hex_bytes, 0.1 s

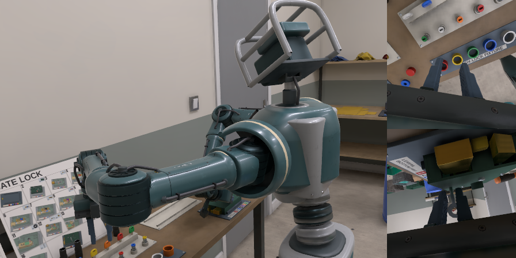R 110 548 1232, 47 50 72, -83 -1 55, 16. L -268 448 798, 0 100 1, 96 0 27, 30. Base. Camera 595, -1 21 98, 100 5 0

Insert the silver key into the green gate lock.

800800800800800800DBA800800800800800800B91800800800
